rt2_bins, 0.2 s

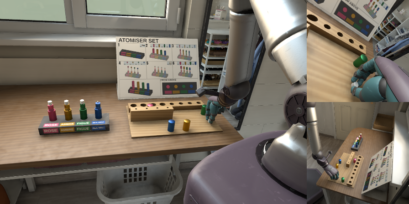R 473 -239 28, 5 -4 -100, 86 -50 6, 6, tips 15 37 124, 24 58 126, 6 58 125, -10 40 63, -21 39 57. Camera -31 339 479, 76 -45 -47, -48 -87 7

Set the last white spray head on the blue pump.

0 135 143 144 128 128 133 255 128 128 128 128 128 128 128 127 128 128 128 127 128 128 127
